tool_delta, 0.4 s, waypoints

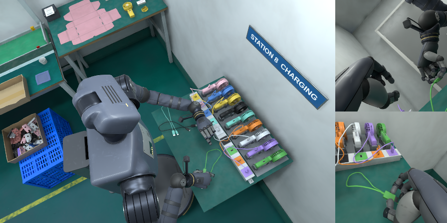R 36 1161 224, 10 90 42, 97 0 -24, 4, tips 18 33 106, 18 60 108, 6 45 63, -10 42 56, -22 42 51. L 71 1081 359, 41 42 -81, 1 88 47, 8, tips 15 -30 124, 15 -63 125, 6 -44 74, -10 -40 66, -21 -39 60. Base. Camera 1224, -12 88 45, 99 14 0

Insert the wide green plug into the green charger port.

R546517502509520473496t501510495i501491495m500500500r500500500l501499500 L500501524500500500499t500500500i499500500m500500500r500500500l500500500 B500500500
